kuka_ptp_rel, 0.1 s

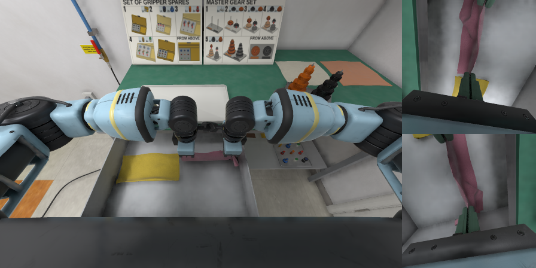R joints 110 31 -92 113 75 -86 -6, 449 -96 787, 5 0 -100, 100 -2 5, 2. L joints 110 22 -92 107 76 -86 -5, 446 42 787, 4 -1 -100, -100 2 -4, 2. Torso joints 348. Base. Head 0 54. Camera 207 0 1238, 58 0 -81, 0 -100 0

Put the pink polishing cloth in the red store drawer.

R: PTP_REL {A1 -0.03, A2 0.03, A3 -0.01, A4 0.19, A5 -0.04, A6 -0.04, A7 0.16}
R: GRIP(0.0)
L: PTP_REL {A1 -0.13, A2 0.22, A3 -0.10, A4 0.47, A5 -0.18, A6 0.03, A7 0.27}
L: GRIP(0.0)
